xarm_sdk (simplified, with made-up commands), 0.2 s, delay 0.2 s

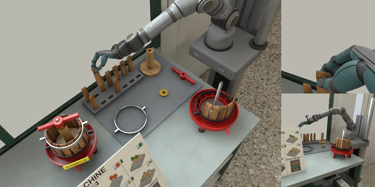R 683 -211 212, 75 2 -67, 3 -100 0, 1, tips 12 32 104, 20 46 105, 5 46 105. Base. Camera 1014 494 1024, -37 -46 -80, -73 69 -6
arm.set_servo_cartesian([683.3, -211.4, 212.1, 179.7, -48.3, 2.3])
arm.set_gripper_position(15)
arm.move_thumb(12.3, 31.8, 104.3)
arm.move_index(20.1, 45.9, 105.5)
arm.move_middle(4.9, 45.8, 105.4)
base.move(0.0, 0.0, 0.0)

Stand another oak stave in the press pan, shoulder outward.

arm.set_servo_cartesian([607.0, -143.3, 310.9, 180.2, -47.9, 9.1])
arm.set_gripper_position(0)
arm.move_thumb(13.5, 43.3, 100.1)
arm.move_index(18.9, 40.3, 103.5)
arm.move_middle(4.4, 39.9, 102.8)
base.move(0.0, 0.1, 0.0)
